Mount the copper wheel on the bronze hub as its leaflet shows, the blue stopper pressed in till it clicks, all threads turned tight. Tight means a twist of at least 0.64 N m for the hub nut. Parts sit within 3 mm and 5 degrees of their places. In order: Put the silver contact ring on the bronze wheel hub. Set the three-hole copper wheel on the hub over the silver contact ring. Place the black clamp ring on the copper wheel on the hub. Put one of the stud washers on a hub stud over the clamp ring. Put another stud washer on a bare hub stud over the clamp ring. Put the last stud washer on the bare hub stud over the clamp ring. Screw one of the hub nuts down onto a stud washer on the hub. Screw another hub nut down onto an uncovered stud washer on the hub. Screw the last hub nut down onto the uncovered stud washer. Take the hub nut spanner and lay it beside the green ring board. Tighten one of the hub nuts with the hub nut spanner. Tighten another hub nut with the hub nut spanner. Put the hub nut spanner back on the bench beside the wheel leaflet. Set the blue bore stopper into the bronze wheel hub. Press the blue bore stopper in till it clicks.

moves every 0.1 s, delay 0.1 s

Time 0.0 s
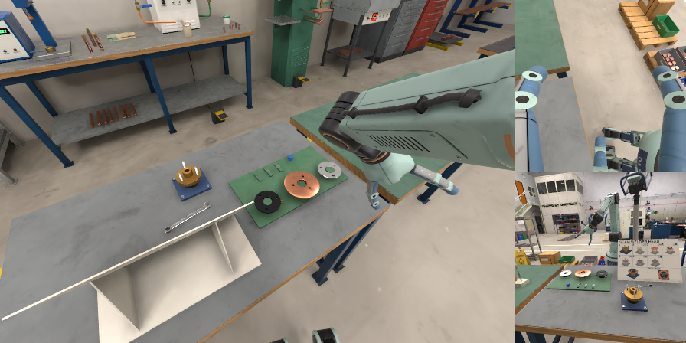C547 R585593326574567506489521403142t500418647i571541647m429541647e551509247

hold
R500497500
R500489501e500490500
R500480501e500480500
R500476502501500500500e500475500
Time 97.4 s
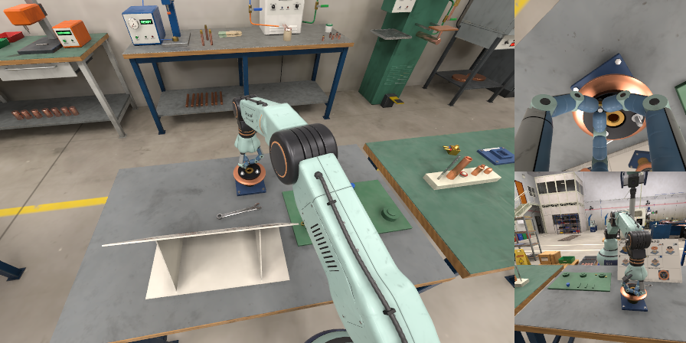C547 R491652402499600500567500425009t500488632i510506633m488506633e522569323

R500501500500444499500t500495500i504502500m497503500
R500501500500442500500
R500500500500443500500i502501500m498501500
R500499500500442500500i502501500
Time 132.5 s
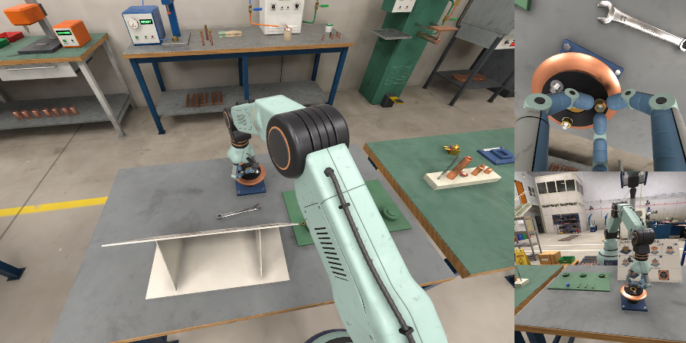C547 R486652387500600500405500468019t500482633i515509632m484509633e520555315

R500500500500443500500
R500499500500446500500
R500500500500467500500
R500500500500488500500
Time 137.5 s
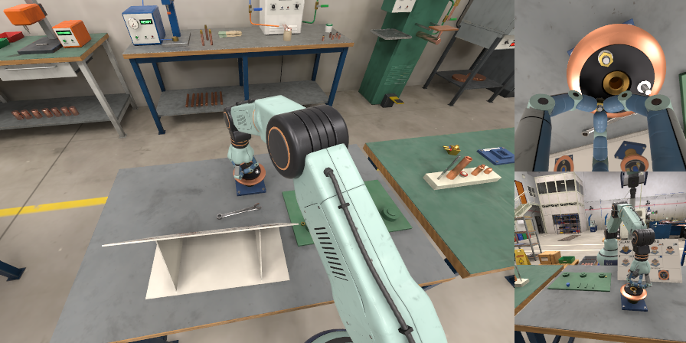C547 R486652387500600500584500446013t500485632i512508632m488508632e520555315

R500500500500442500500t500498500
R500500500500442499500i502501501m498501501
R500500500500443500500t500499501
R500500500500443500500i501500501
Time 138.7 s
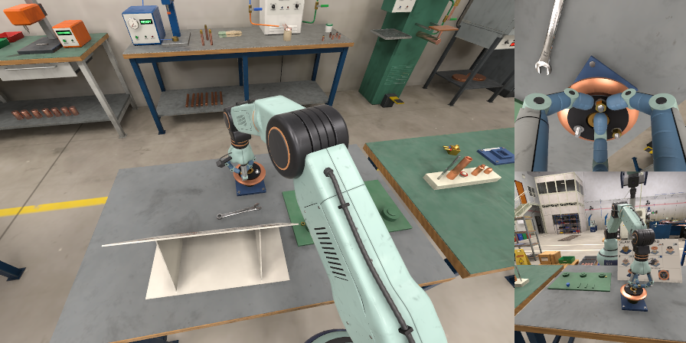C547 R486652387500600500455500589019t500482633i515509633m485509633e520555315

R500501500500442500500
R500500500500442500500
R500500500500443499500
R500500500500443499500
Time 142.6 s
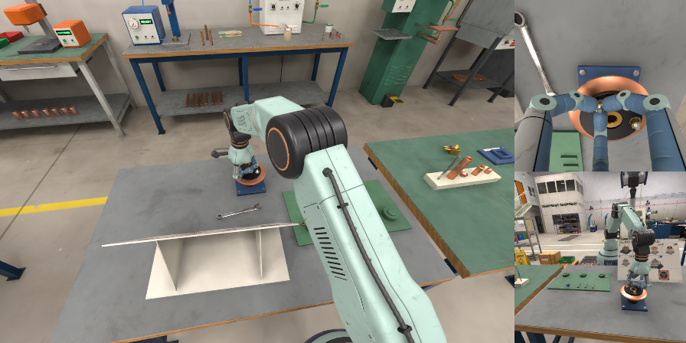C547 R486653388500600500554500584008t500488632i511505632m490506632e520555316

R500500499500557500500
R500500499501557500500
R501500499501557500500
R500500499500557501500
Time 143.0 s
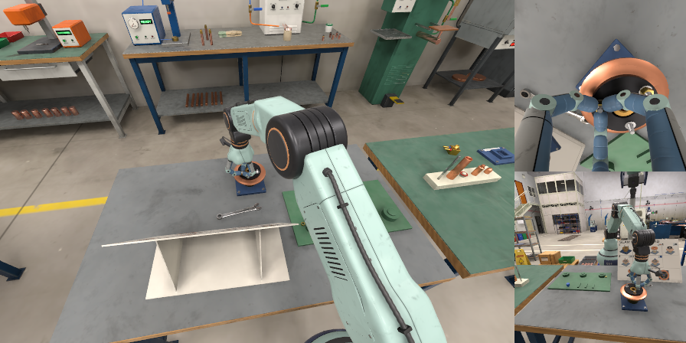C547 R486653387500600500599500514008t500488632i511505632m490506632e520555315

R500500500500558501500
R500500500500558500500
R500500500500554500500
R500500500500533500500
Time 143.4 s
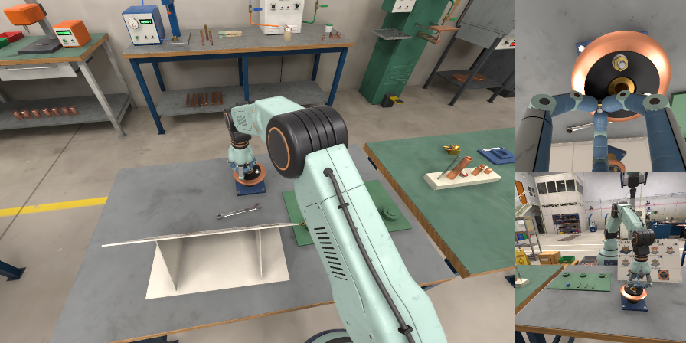C547 R486653388500600500575500434008t500488632i511505632m490506632e520555316

R500500500500512500500
hold
hold
R500500500500499500500t500504498i493497496m506495496
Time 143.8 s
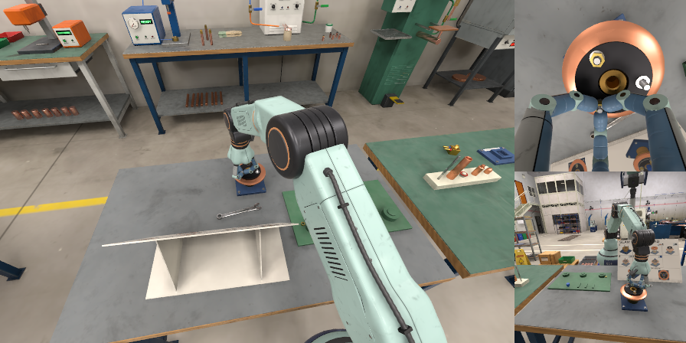C547 R486653388500600500560500420008t500488632i510505632m490506632e520555316

R500500500500495500500t500501500i498499499m502498499
R500500500500476500500t500499500i501500500m499501500
R500500500500456500500t500497500i503502500m498502500
R500500500500447500500t500496499i504502499m497503499
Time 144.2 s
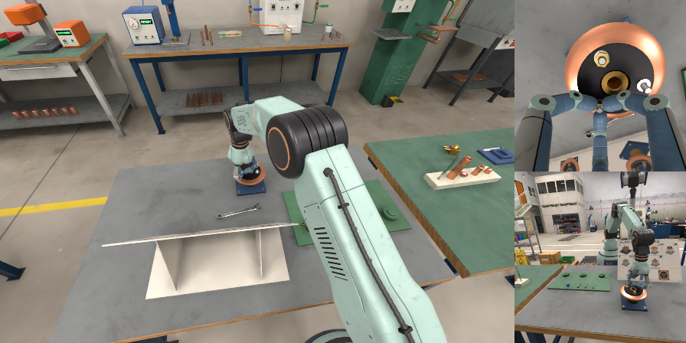C547 R486653388500600500578500437010t500486633i511506632m489507633e520555315

R500500500500445500500i503502500
R500500500500445499500i502501500
R500500500500445499500t500499500m498501500
R500500500500445500500i501501500m498500500
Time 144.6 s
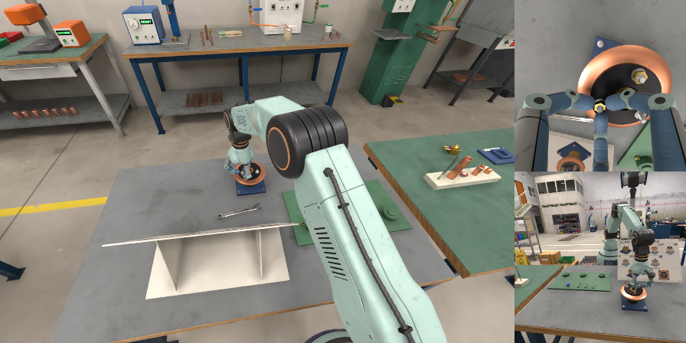C547 R486653387500600500599500515017t500483632i515508632m486509632e520555315

R500500500500445500500t500499501
R500500500500445500500i501501501
R500500500500445500500
R500500500500445500500
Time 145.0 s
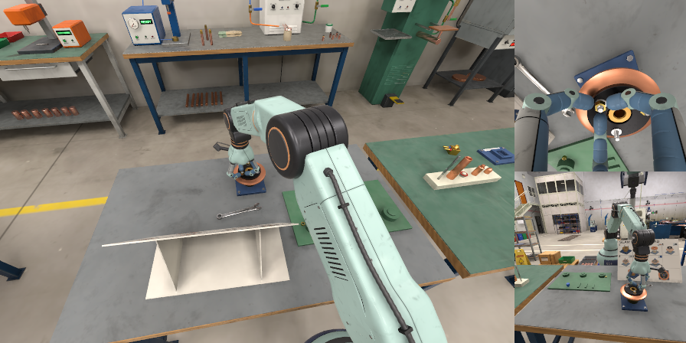C547 R486653387500600500554500584020t500482633i515509632m484509632e520555315

R500499500500445499500
R500499500500445499500
R500500500500445500500
R500500500499445500500
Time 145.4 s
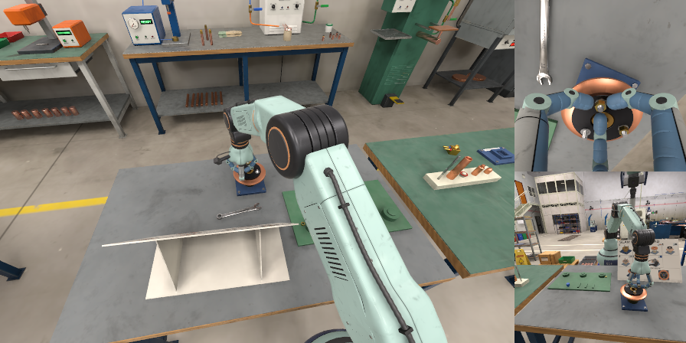C547 R486653387500600500474500597020t500482633i516509633m484509632e520555315

R500500500500446499500
R500500500500445499500
R500500500500445500500
R500500500500444500500
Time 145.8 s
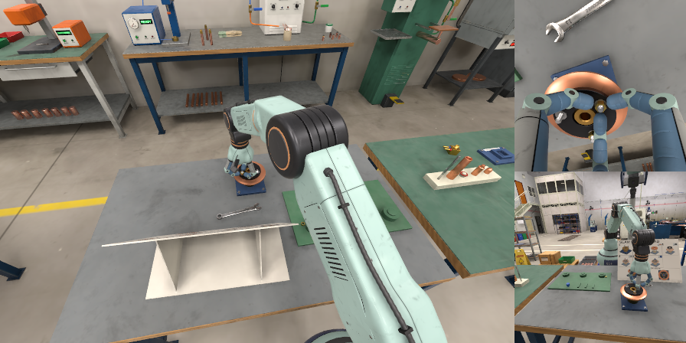C547 R486653387500600500411500546020t500482633i516509633m484509632e520555315

R500500500500448500500
R500500500500468500500
R500500500500489500500
hold
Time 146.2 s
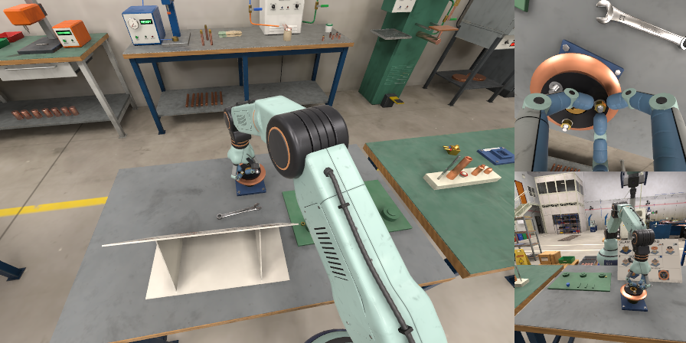C547 R486653387499600500401499488020t500482633i516509633m484509632e520555315

hold
Rt500505500i495497500m504498500
hold
Rt500505500
Rt500504500i495497499m504498500
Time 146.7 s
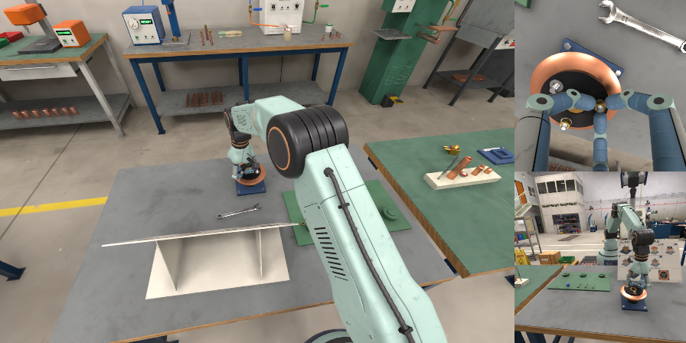C547 R486653387499600500401499488012t500486633i512507633m487507632e520555315

Rt500499500i499500499m504497500
Rt500501499i497498498m502498499
Rt500504496i494497495m505497495
Rt500506496i492495494m507496494
R500500500500504500500t500504497i494497496m505497496
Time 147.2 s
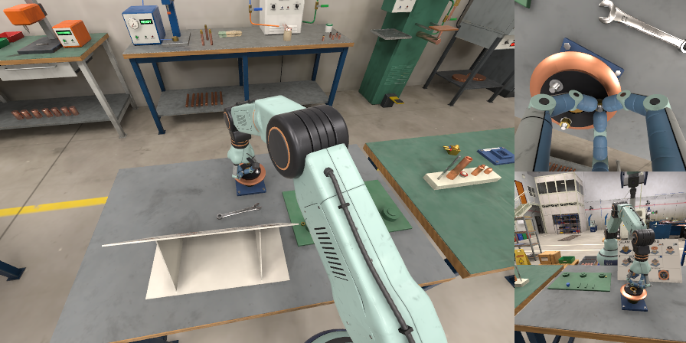C547 R486653387500600500401499488008t500488632i510506632m489506632e520555315

R500500500500524500500
R500500500500544500500i494496496m506497496
R500500500500554500500t500504498
R501500500500556500500i493495495m507496495
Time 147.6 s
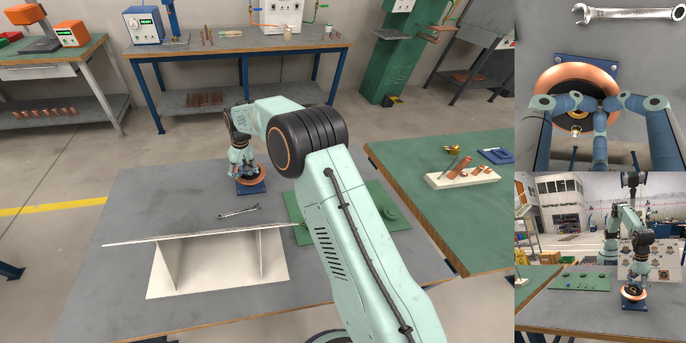C547 R486653387500600500409500542008t500488632i510506632m489506632e520555315

R501500500500556500500t500505497i492495494m508496494
R501500500500556500500
R501500500500556501500i492494494
R501500500500556501500
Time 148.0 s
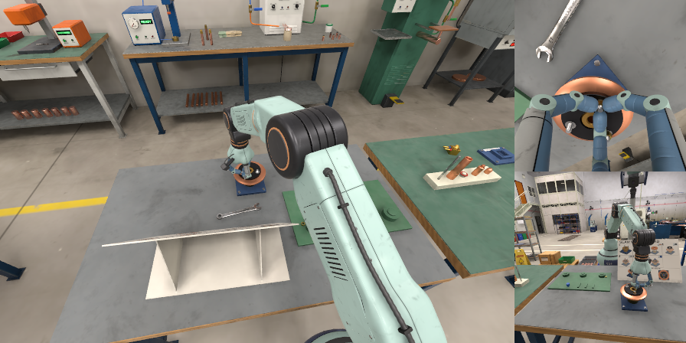C547 R486653387500600500472500596008t500488632i510506632m489506632e520555315

R501500500500556500500
R501500500500557500500
R501500500500557500500
R501500499500555501500
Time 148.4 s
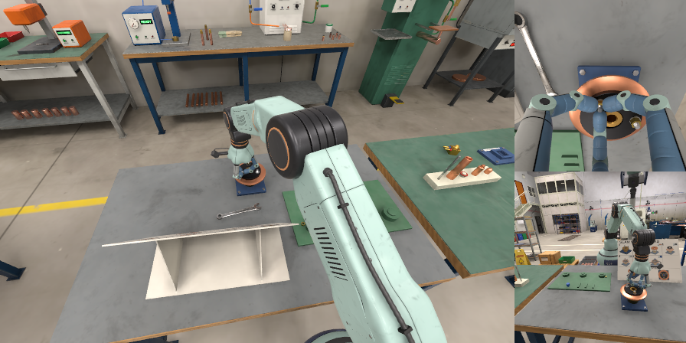C547 R486653388500600500553500585008t500488632i510506632m489506632e520555316

R501500499500556501500
R501500499500556500500
R500501499500556500500
R500501499500556500500
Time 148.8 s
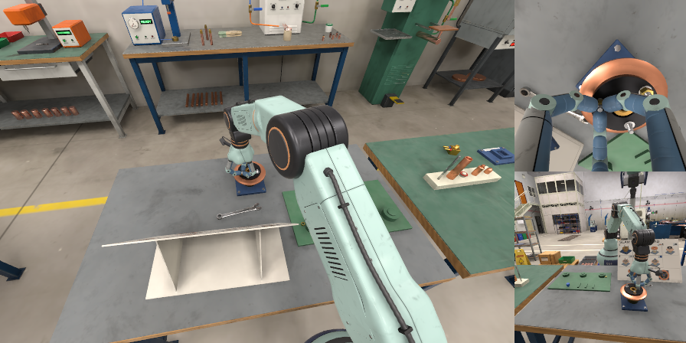C547 R486653387500600500599500516008t500488632i510506632m489506631e520555315

R500500500500556500500
R500501500500552500500
R500501500500533500500
R500501500500512500500
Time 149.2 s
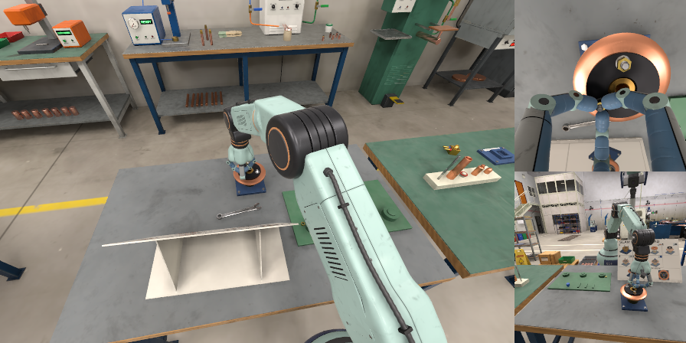C547 R486652388500600500586500449010t500487632i513503633m491509632e520555315

Ri489498493m506493494
hold
Rt500504498i491498495m504494496
Rt500501500i497499499m502498499
Rt500499500i501500500m499501500
Rt500497500i503502500m497502500
Rt500495500i505503500m495503500
hold
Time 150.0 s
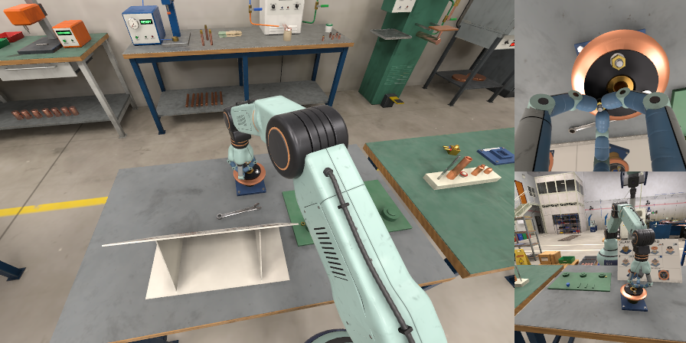C547 R486653387500600500585500447013t500485632i514504633m489510632e520555315

Ri503503500m497501500
Ri501503500m498499501
Rt500499501i500503500m498499501
Ri499502500m498499501
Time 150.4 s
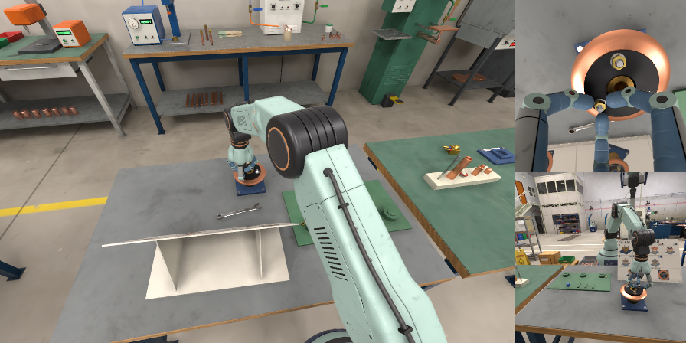C547 R486653387500600500585500447022t500481633i517509633m484510633e520555315

Rm499499500
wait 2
R501489499500499500500
R503479497501496500500
R512477490505486501500
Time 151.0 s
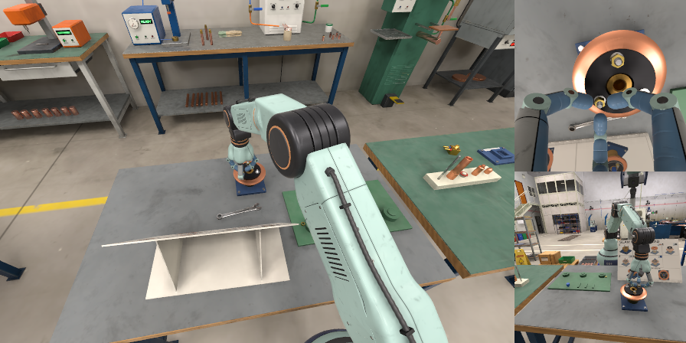C547 R487648387500600501586501450022t500481633i517509633m484510632e521552314

R521481482508474501500
R528487477511465500500
R531494474513461499500
R532496472514459497500
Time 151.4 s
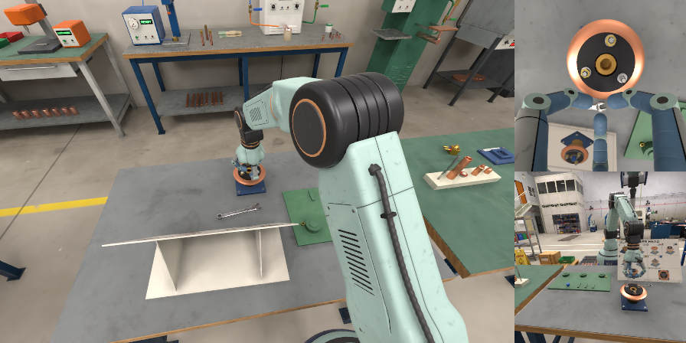C547 R498643378495599516600506497022t500481633i517509633m484509632e529534301

R533497472513459494500
R535498470511456491500
R536500470508455489500
R538501469504453487500
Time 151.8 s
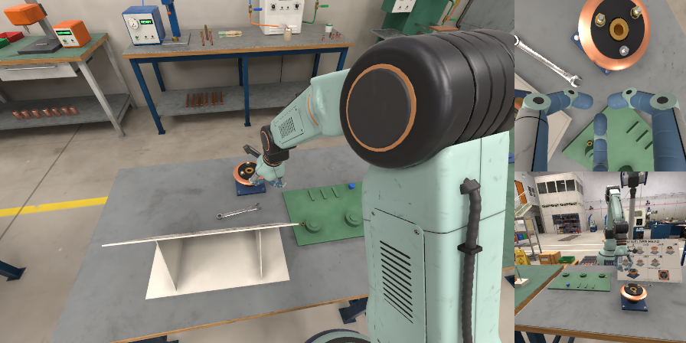C547 R513641366491595529581491558022t500481633i517509633m484509632e538522288

R537501470499454485500
R535502473495456486500
R532504475491458487500
R531508476489459488500
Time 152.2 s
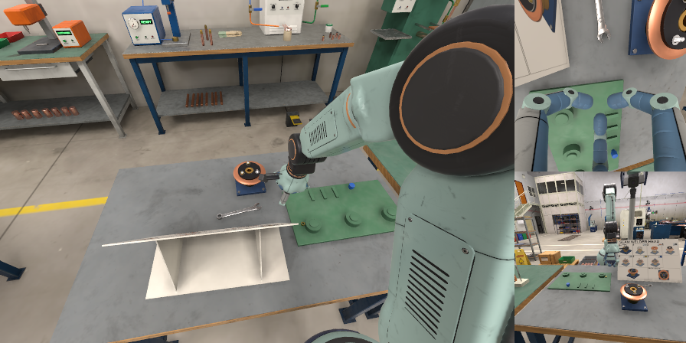C547 R528642353493598518524484596022t500481633i517509633m484509632e544518283

R531514476489460490500
R527526479490466493500
R521536484491473495500
R511534491494483497500
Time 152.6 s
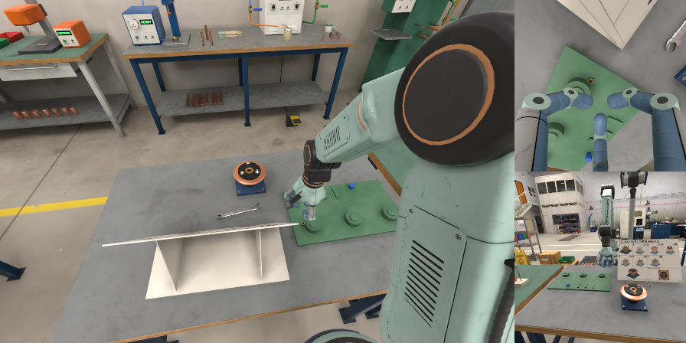C547 R540653344499600502472497596022t500481633i517509633m484509632e546522289

R504526496
R501514499499498499500
hold
R500500500
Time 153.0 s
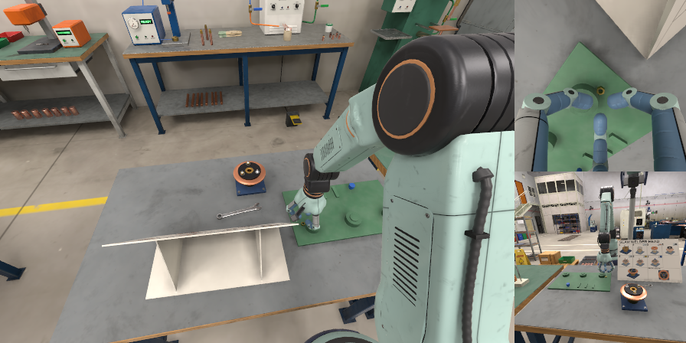C547 R541660343500600500466500594022t500481633i517509633m484509632e546525295

hold
R500500500500499500500
R500500500500491500500
R500501501500480500500
R499501501500468500500
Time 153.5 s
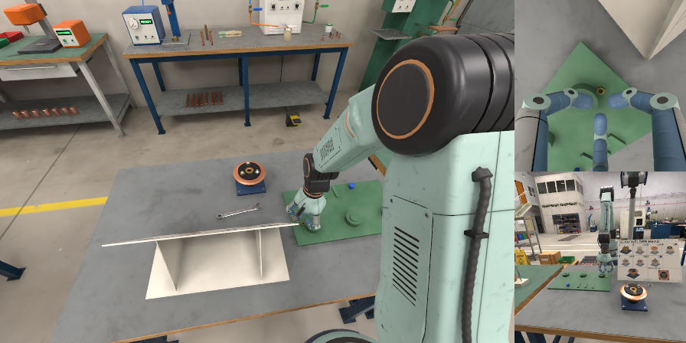C547 R541660343500600500457500590022t500481633i517509633m484509632e546525295

R499501501500458500500
R499501501500453500500
R499502501500452500500
R498502500500452500500
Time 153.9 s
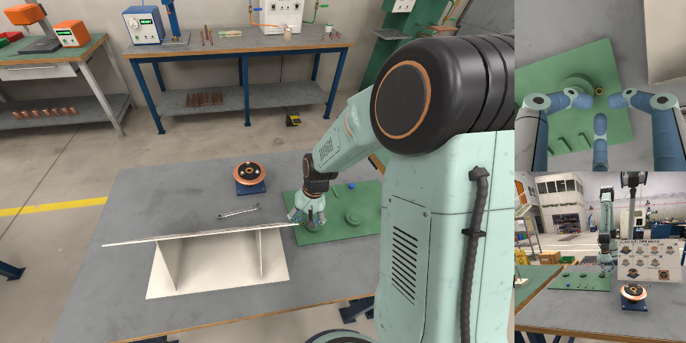C547 R541661343500600500412500547022t500481633i517509633m484509632e545526295

R498502500500451500500
R499501501500450500500
R499501501500451500500
R499502501500454500500
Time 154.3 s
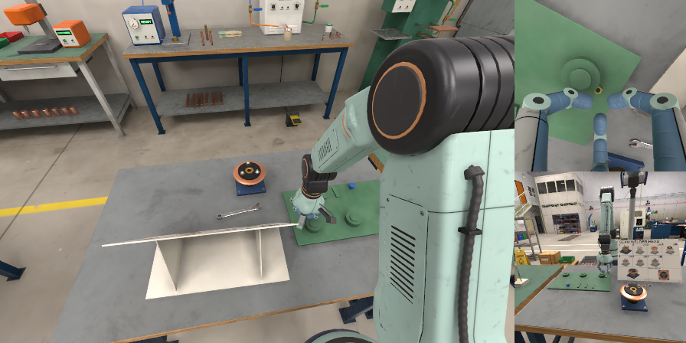C547 R540661343500600499403500475022t500481633i517509633m484509632e545526296

R499504501501458500500
R499509500501471500500
R499514500500483500500
R500515500500492500500
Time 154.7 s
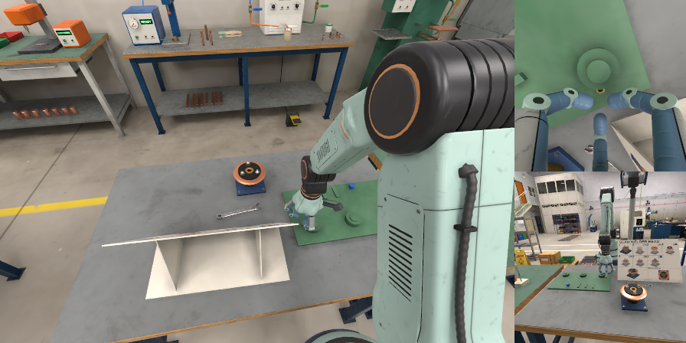C547 R540664344500600500429500429022t500481633i517509633m484509632e545528299

R500513500
R500512500
R500512500
R500508500
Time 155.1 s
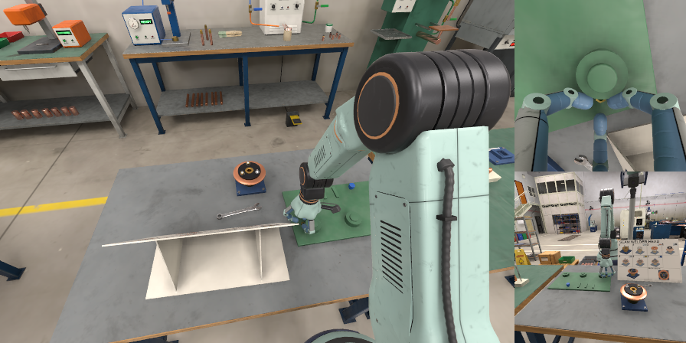C547 R540670344500600500433500426022t500481633i517509633m484509632e544532303

hold
hold
Rt500505500i495498500m504497500
hold
Rt500505500i495498500m504498500
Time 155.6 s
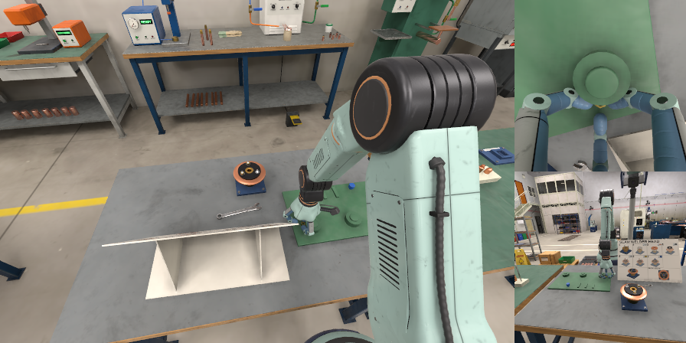C547 R540671344500600500432500426017t500483633i515508633m485508633e544532303

Rt500500499i499500500m504498500
Rt500499499m504498500
Rm504498500
Rm504497500
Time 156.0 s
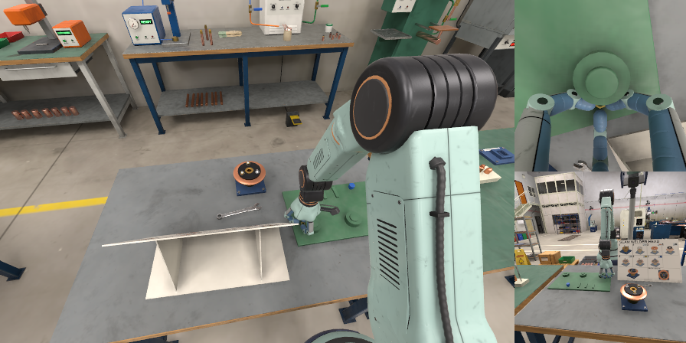C547 R540671344500600500432500426012t500484633i513508633m490506633e544532303

Rm504497500
Rm504497500
Rt500501500i498498499m501500499
Rt500504499i495497497m503499497
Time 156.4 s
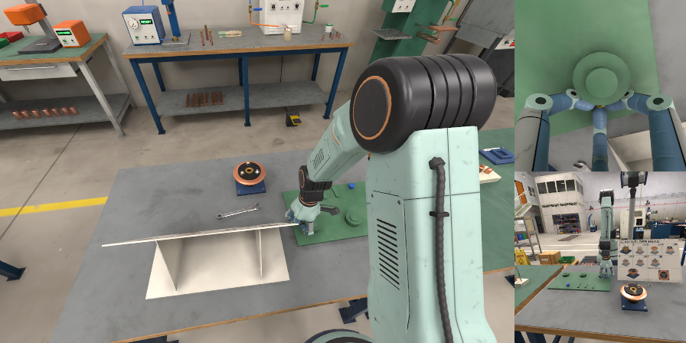C547 R540671344500600500432500426009t500484632i513508633m494503633e544532303

Rt500505498i494496496m504498496
hold
Rm502498499
Ri496495497
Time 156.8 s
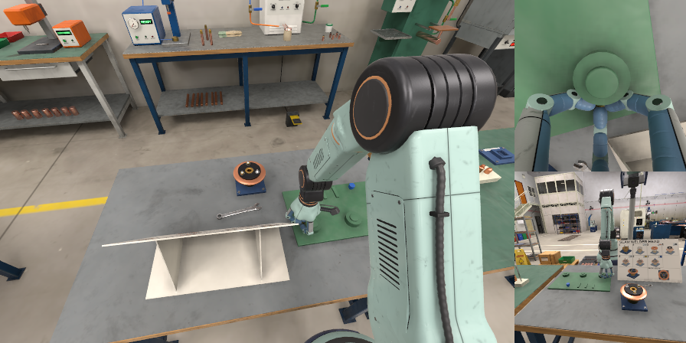C547 R540671344500600500432500426007t500485633i511508633m495503631e544532303

hold
hold
R497500503500503500500
R494499506500506500500
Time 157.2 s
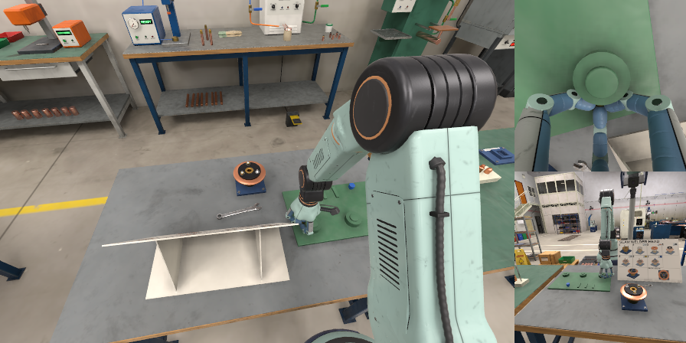C547 R540671344500600500432500427007t500485633i511508633m495503632e544532303

R493499508500508500500
R494500509500510500500
R498500510500511500500
R501500511500511500500
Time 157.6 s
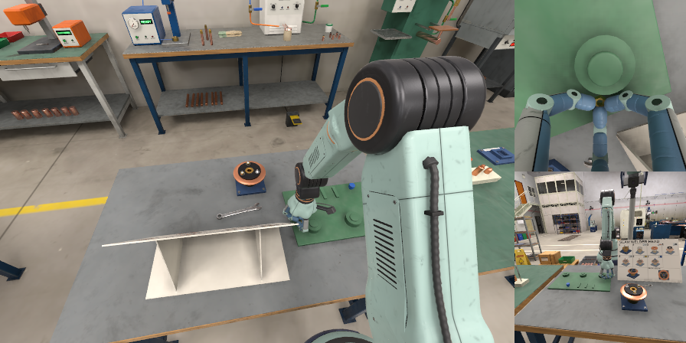C547 R537671347500600500423500436007t500485633i511508633m495503632e543534304

R503500511500512500500
R502500510500511500500
R501500506500506500500t500505497i497494497m501499500
hold
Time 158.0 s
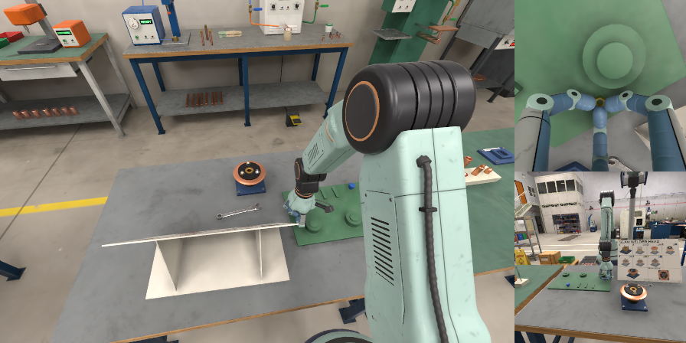C547 R538671352500600500414500450007t500485633i511508633m495503632e543535306

hold
hold
Rt500503498i498497498m500500499
Rt500500499i499500500m500500499
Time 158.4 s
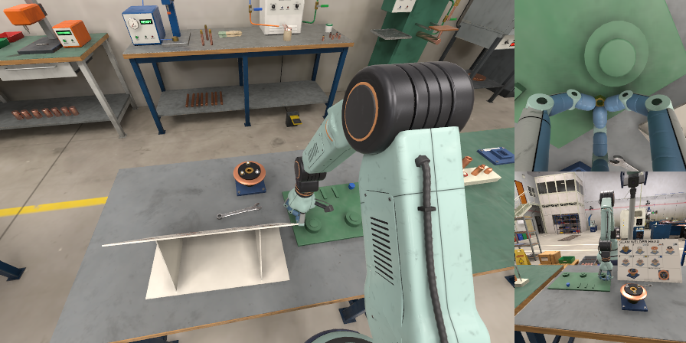C547 R538671352500600500413500450007t500485633i512508633m495503632e543535306

Rt500498500i502501500m498501500
Rt500495500i504502500m496502500
Rt500494500i506503500m489506501
Rt500497500i504501500
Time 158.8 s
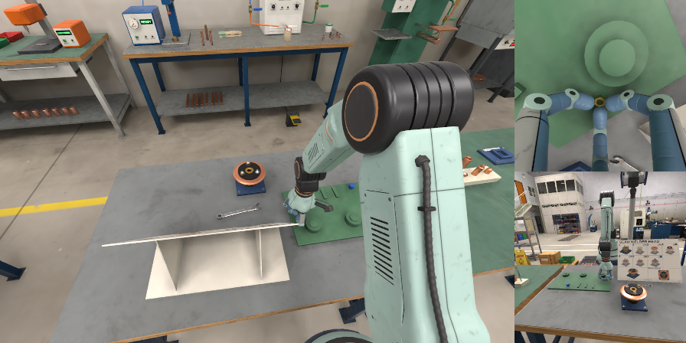C547 R538671352500600500413500450016t500480633i515510633m491505632e543535306

Rt500501500
Rt500502500m497502500
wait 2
R500499500
R500498500
